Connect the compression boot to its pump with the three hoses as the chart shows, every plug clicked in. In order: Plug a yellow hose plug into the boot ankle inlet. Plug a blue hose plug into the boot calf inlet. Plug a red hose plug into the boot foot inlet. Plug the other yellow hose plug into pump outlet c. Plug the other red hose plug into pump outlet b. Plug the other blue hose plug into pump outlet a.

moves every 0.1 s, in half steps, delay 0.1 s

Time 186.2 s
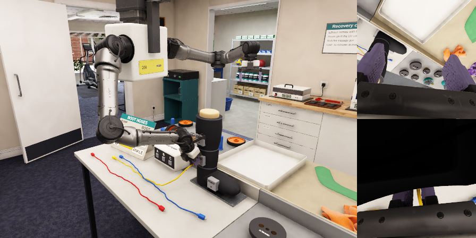C517 R520641513536587532566500425016e429582471 L602548588504600491595493468094e566523663

hold
hold
hold
R496488494500500500505
R488464486
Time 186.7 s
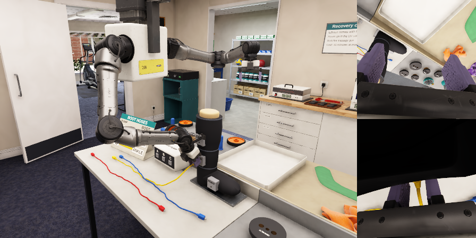C517 R520641513536588532566500425031e428582471 L601548588504600491595493468094e566523663

R483458473498510500500
R485474462500524500500
R486496454500534500510
R488510450500538500500
R490516450500540500500
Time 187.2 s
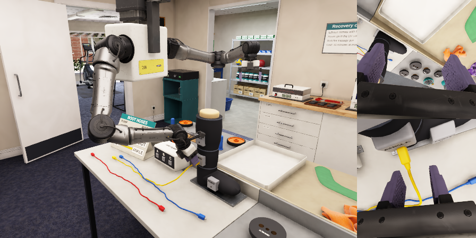C517 R516635504541588525552500415042e422579467 L601548588504600491595493468094e566523663

R490520450500540500500
R492522450500540500500
R492524450500540500500
R494526454500538500500
R494528454498538500500
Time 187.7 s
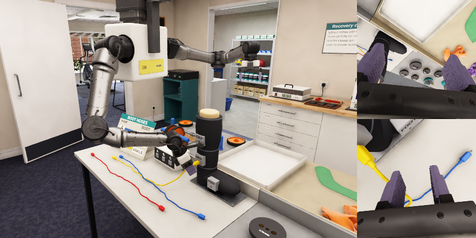C517 R514640491547588509519500402042e414582471 L601548588504600491595493468094e566523663

R497530456498540498500
R497534458500540498500
R497536460500538500500
R499536458498538500500
R499536460498540500500
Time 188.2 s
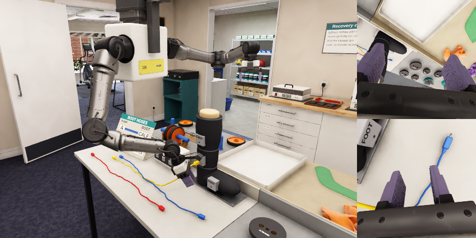C517 R513649479548587492484500401042e412586479 L601548587504600491595493468094e566523663

R499536462500540500500
R499538462500538500500
R499538464498538500500
R499534468498534500500
R501528476500528500500
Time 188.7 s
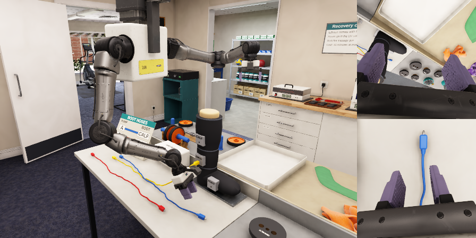C517 R513659470542587476451499413042e416591489 L601548587504600491595493468094e566523663

R501516484500518500500
R500506494
R500502498
hold
hold
